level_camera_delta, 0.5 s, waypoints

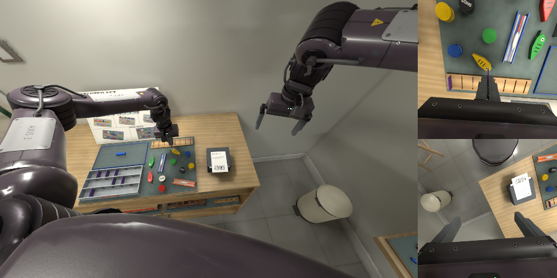R 227 366 322, 0 100 0, -97 0 23, 110. L -205 628 449, 0 100 0, -99 0 -11, 1. Base. Camera 1553, 0 80 60, 100 0 0

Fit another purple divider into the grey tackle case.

R499500500 L354501380500500500499 B500500500
